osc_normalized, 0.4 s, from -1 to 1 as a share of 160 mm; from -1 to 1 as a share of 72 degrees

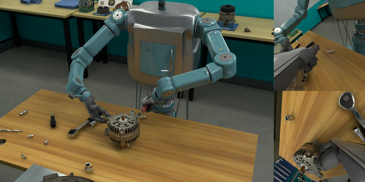R 563 -92 130, 13 99 1, 0 1 -100, 7, tips 18 38 122, 22 67 126, 4 53 121. L 435 80 101, -13 9 -99, 15 99 7, 0, tips 54 -100 78, 24 -43 57, 5 -40 53. Base. Camera 1671 512 958, -81 -33 -48, -38 93 -1

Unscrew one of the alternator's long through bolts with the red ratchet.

[0.000, 0.000, 0.000, 0.000, 0.000, 0.000, 0.99, 0.010, 0.007, 0.004, 0.000, 0.000, 0.000, 0.000, 0.000, 0.000, 0.296, 0.432, 0.005, -0.013, 0.013, -0.557, 1.00, 0.000, 0.000, 0.000, 0.000, 0.000, 0.000, 0.000, 0.000, 0.000, 0.000, 0.000, 0.000]
